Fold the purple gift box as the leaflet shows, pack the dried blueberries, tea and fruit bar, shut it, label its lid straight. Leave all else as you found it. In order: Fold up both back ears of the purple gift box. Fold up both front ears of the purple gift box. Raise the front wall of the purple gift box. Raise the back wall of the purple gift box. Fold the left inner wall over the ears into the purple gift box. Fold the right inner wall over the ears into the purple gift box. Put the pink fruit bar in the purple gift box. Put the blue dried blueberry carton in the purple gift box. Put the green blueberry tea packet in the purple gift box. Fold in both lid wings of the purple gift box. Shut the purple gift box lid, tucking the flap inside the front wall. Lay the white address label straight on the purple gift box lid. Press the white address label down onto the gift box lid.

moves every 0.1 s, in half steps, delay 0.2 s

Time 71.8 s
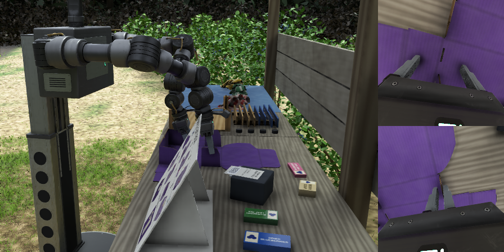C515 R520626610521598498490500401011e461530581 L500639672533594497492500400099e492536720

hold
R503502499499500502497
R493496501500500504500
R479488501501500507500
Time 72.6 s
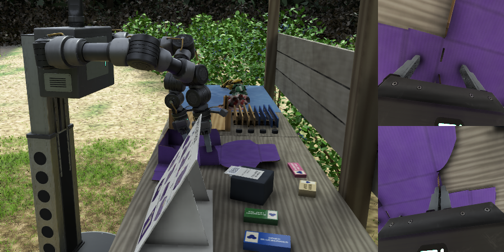C515 R516624609520598498489500401003e460528578 L500639672533594496491499400099e492535720

R453510510e494496486
R453516510e495498488
R467518508
hold
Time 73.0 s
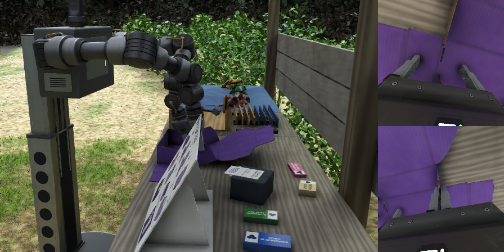C515 R509623610519598497488500401003e458526575 L500639672533594496490500401099e492535720

hold
hold
hold
hold
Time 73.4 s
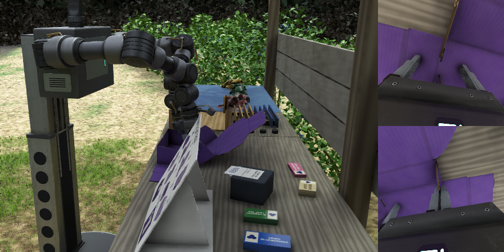C515 R505624611518598498489500401003e457526573 L500639672533594496490500401099e492536720

R474530503502500505490
R453546501501504503500
R452562502501502498500
R466570501499498493500
R478580500497500487500
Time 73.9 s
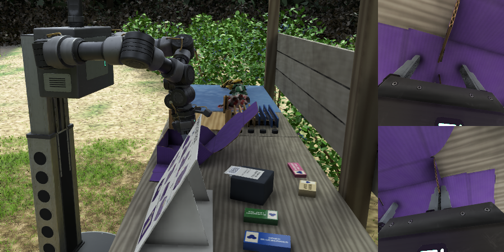C515 R500626611520598498486500401003e456527571 L500639672533594496490500401099e492536720

R485586499496500485500
R496576498498500490500
R507560495
R512548495
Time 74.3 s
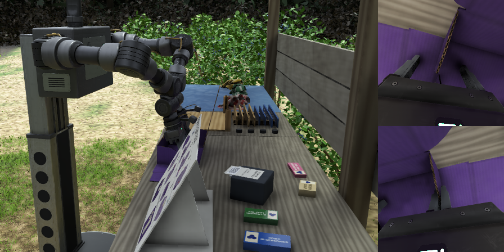C515 R493635612533594496486500401003e454535567 L500639672534594496490500400099e492536720

R512550495 L506526505500496500480
L506494505
L506454505500496500460
R509542496 L512418499498498499472
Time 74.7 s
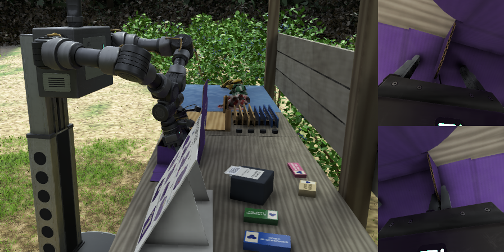C515 R493637612534594496486500401003e454537567 L500639672533594497491500400099e492536720

L507406499500498500466
L502416505501500503500e495426513
L499434520503502508473
L490466551503504520500
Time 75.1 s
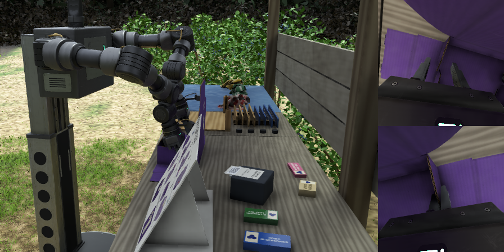C515 R493638612534594496487500401003e454538567 L500624673534594497492499400044e492525723

L482496580503508529486
L487524597503508530500
L498544597503504526500
L509556592503502520500e498532589
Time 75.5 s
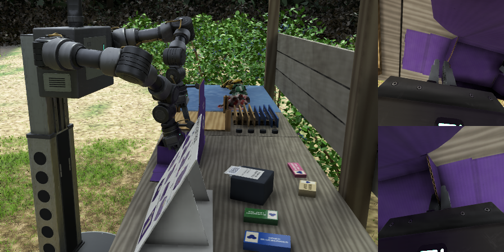C515 R493639612534594496487500401002e454538567 L496614684522597498489500401009e493516736

L518560588504500515491e494534578
L524562586502500514500e491538576
L523564583501500512500e488538568
L518562565502500510500e490538551
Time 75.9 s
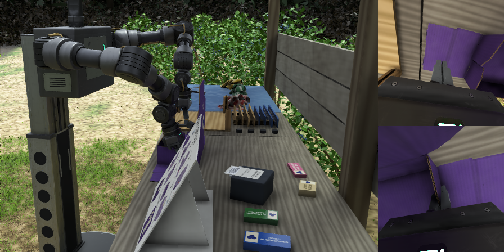C515 R493639612534594496487500401002e454538567 L496624704507600499487500401000e493522756

L513556540e494542530
L512534517501500503500e495532518
L508514502e499512506
hold
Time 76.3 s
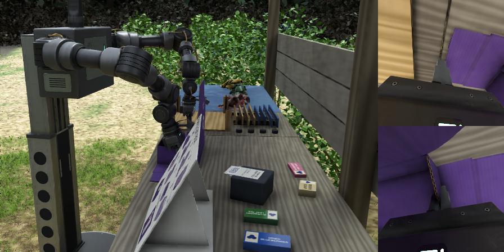C515 R493639612534594495487500401002e454538567 L499636719501600500487500401000e491531767

hold
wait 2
L508506497
L510508494
hold
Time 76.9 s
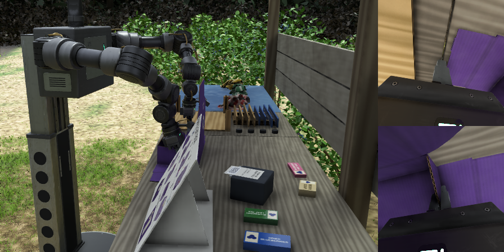C515 R493639612534594495487500401002e454538567 L499638719501600500487500401000e490532768

hold
hold
L506516496
L506524496
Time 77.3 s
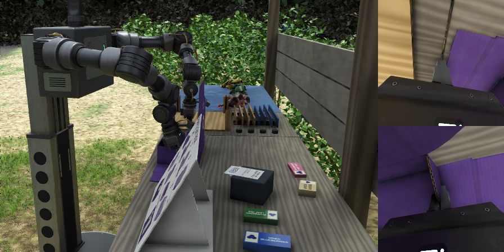C515 R493639612534594495487500401002e454538567 L499638719501600500487500401000e491533767

L505524494
L505516489
L505514480
L505514473
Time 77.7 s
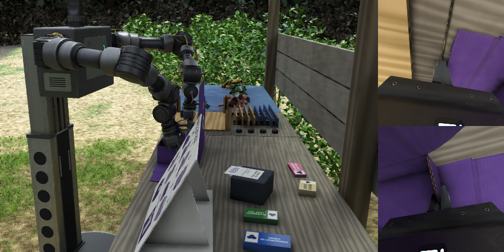C515 R493639612534594495487500401002e454538567 L499640719500600500487500401000e491535766

L504510471
L505504476
L505490482
L505474480
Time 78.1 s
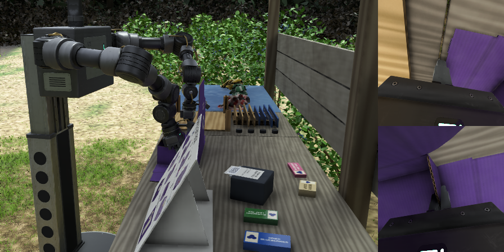C515 R493639612534594495486500401002e454538567 L499640717501600501487501401000e491535764

L505458473
L503448463
L503448450
L502454447
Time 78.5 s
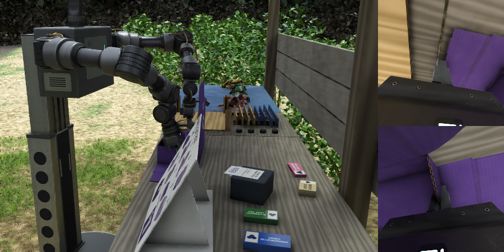C515 R493639612534594495486500401002e454538567 L499635716500600501487501401000e491531764

L506478488
L512508538e487498547
L516548553e489522544
L512574538
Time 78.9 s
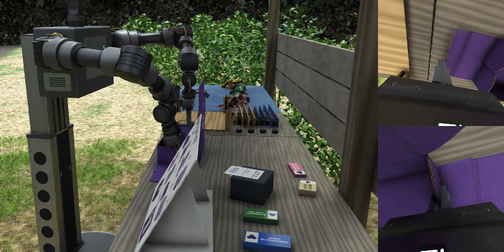C515 R493639612534594495487500401002e454538567 L498625711500600501487501401000e492525762

L509572513
L506556496
R509534496 L505532487
R509532496 L501512480
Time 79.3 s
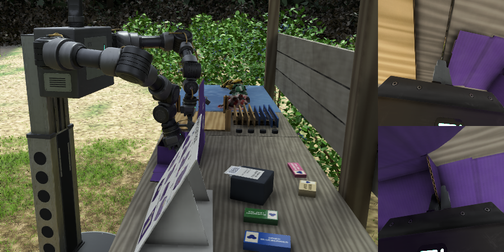C515 R493639612534594495487500401002e454538567 L500637719500600500487500401000e490532767

R507526495 L503494472
R507518495 L506482471
R509512496 L505458460499500497500
R507508499 L498438447497500492500
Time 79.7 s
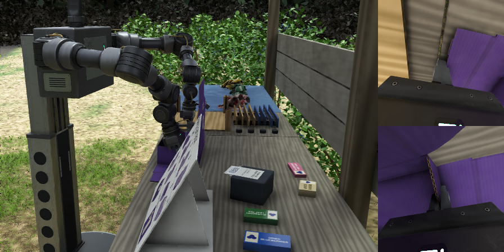C515 R493639612534594496487500401002e454538567 L499640717500600500487500401000e491535764

L495430435497500480500
L491436428494500472500e506452452
L491444426496502469500
R499508502 L491448424496502469512
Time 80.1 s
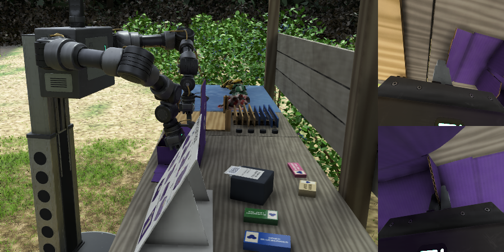C515 R494639611533594495485500401002e454538567 L499630710505600500488501401000e492527760

L492454422496500473500
L492464427497500480534
L494478432499500488500
L498492438500500496533
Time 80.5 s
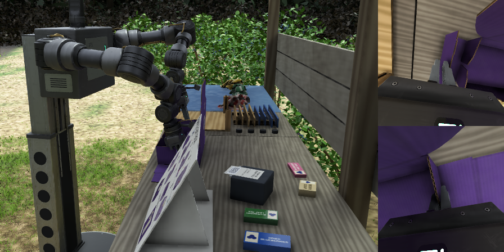C515 R494639611532595496486500401002e454537567 L497617692529596496487500401012e493519743

R500510500 L505504451
R502514501 L508514462498500499531
R501520503 L514520469
R499526502 L514522471500500500516
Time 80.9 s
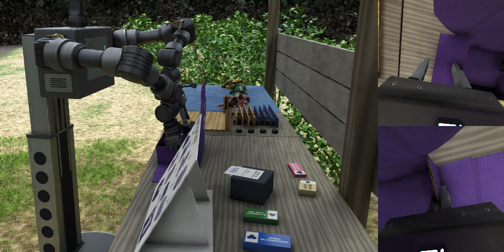C515 R494639611532595496486500401002e454537567 L496614679534594496487501401058e492517729

R500530500 L516522472
R500534500 L514522471e497512474
L512516481
hold
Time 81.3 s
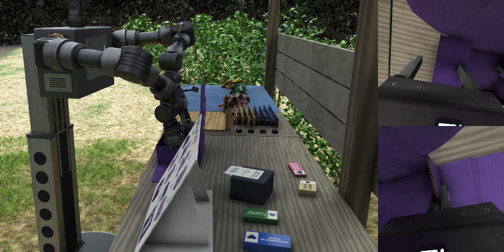C515 R494639611533594495486500401002e454538567 L498618673534594496487500401088e492521724

hold
hold
hold
L508516488500498500486
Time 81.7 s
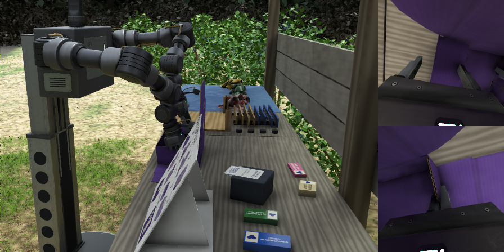C515 R494639611532594495486500401002e454538567 L498619671534594495487500401088e492522722

L511530479500496500468
L508530475
L505522480502498501470
R502534501 L505526489
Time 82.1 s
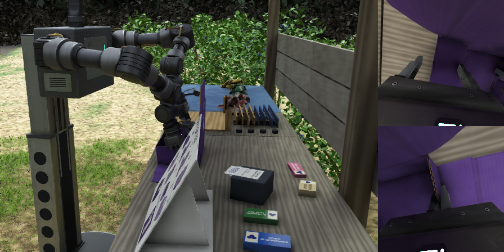C515 R494639611532594495486500401002e454538567 L499622669535594495488500401080e492524720

L506536501499500502492
L506546505
L505548507
L507542517
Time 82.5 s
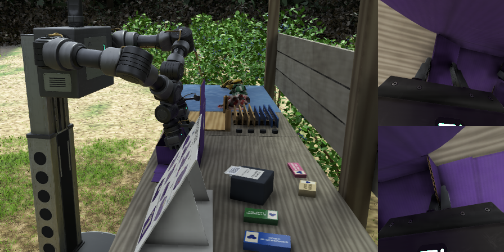C515 R494639611532595495486500401002e454538567 L499626668535594497489500401045e492528718

L508534524
L506522528
L507512530502500501497
L508504529
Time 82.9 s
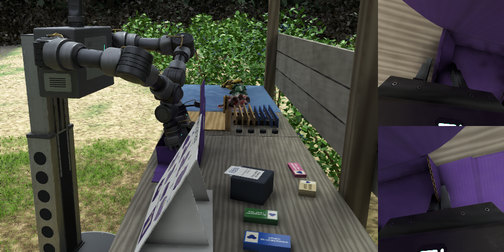C515 R494639611532595495486500401002e454538567 L500634670534594495489499401045e492534721

L508500524
L507500513503500499485
L507500499503500499467
L517500488e497488479
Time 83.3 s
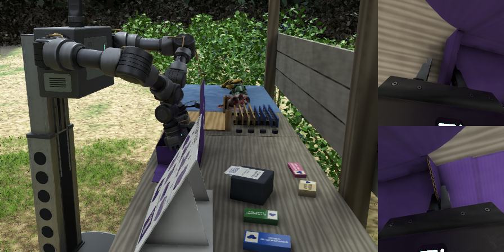C515 R494639611532595496486501401002e454538567 L500635674534594495489499401043e493535725

L522498487504500500483e498492481
L521496490e498496490
Le502496496
hold
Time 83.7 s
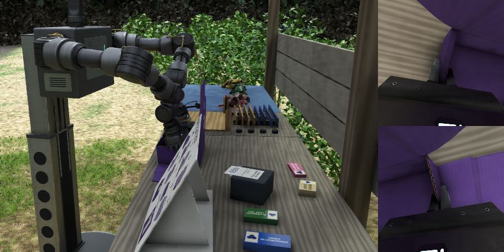C515 R494639612532595496486501401002e454538567 L501635673534594496488499401010e493534722

R498534495 L509498491
hold
hold
hold
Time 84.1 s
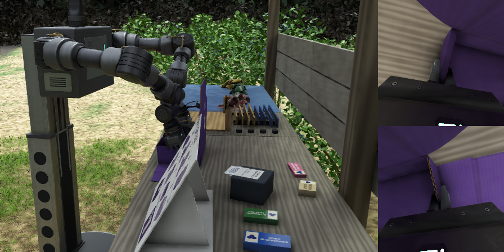C515 R494639612532595496486501401002e454538567 L502635673534594497488501401009e492534722

R500534496 L514508494497500501506
L519518498
L516524499498500499500
L513528500
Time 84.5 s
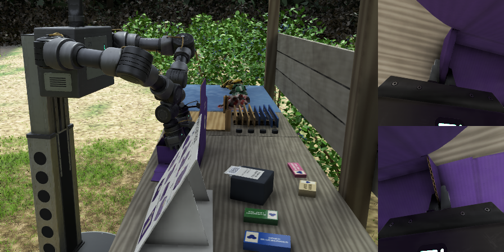C515 R494639612532595496485501401002e454538567 L502635673534594496487501401008e493534722

L513536500499498497500
L513540500
L513542500499498497506
L513544500500500496510
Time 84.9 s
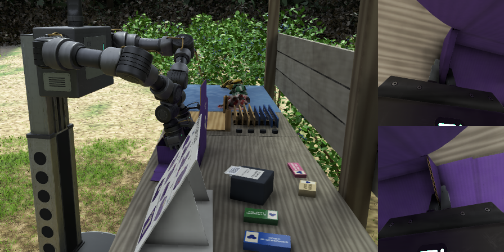C515 R494639612532595495485500401002e454538568 L503637672535594495486500401009e493536723

L513542500500500496504
hold
L519538503
L518538505
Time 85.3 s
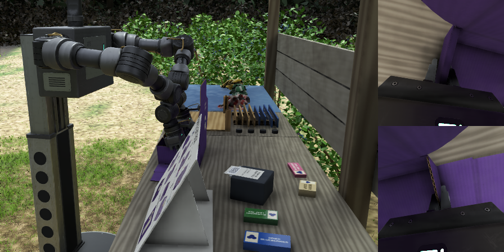C515 R494639611532595495486500401002e454538568 L502638672531595495486500401020e493537723

hold
hold
hold
hold
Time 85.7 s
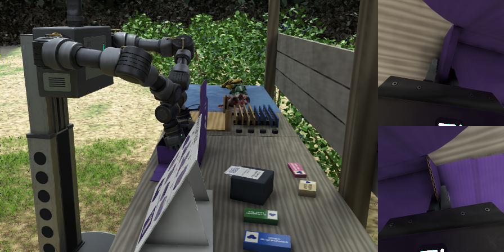C515 R494639611532595496486500401002e454538568 L502638672530595495486499401014e493537724

hold
R498520499 L514520503499500488486
R498510499499498497516 L509506500499502488500
R500508500 L507502499499502488500
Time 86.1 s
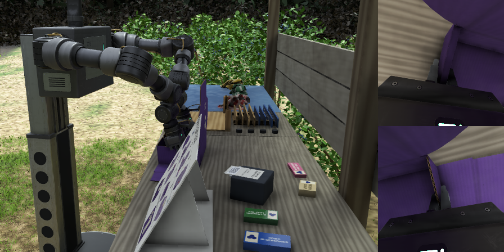C515 R494639611532595496486500401002e454538567 L502638673530595496486500401010e493537724

hold
hold
R500508500499500497500
hold
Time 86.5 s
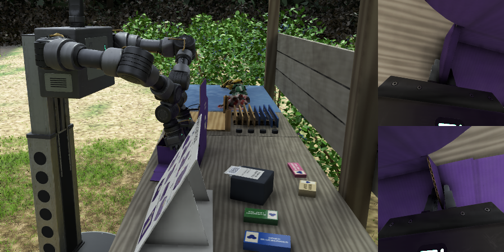C515 R494639611532595496487500401018e454538567 L502638672531595495486500401009e493537724

R500502500e502496501
R500462500e501466498
R500416500e496434494
R500390496e489416486 Le500498491
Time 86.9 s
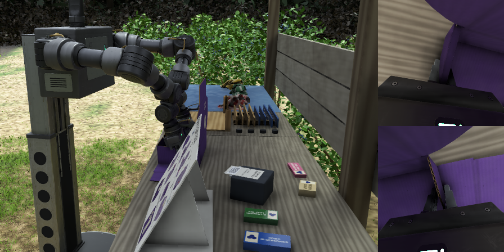C515 R494638611532595496487500401018e454537567 L502638672531595495486500401009e493536724

R492398489499500502494e485422486 L507506504
R476434477502502514500 L507506517
R460478464503504529494 L511508537
R463514468504502531500 L514508561
